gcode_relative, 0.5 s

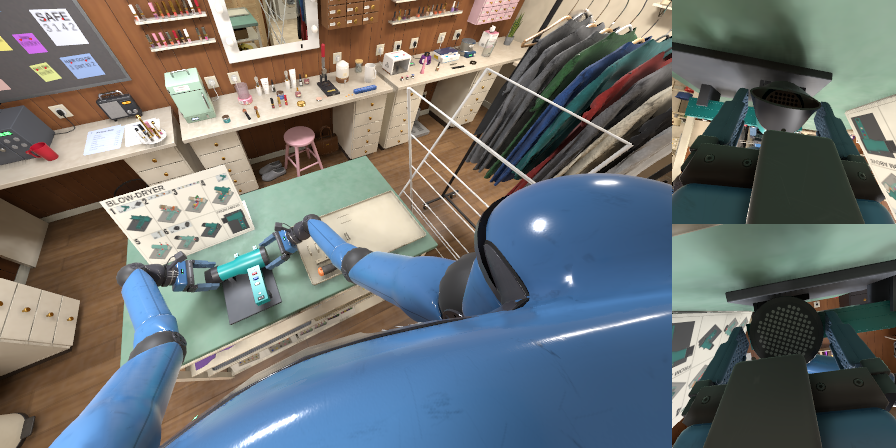R 562 54 58, 0 90 -44, -100 0 0, 94. L 563 257 63, -1 -69 -73, 100 -1 0, 81. Base. Camera 96 -29 860, 50 -23 -83, -42 -91 0

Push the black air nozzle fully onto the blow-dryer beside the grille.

T1 G91 G1 X-0.2 Y-55.1 Z55.6
T2 G91 G1 X-0.2 Y43.8 Z70.4 A0.0 B-0.1 C0.3 S81.2
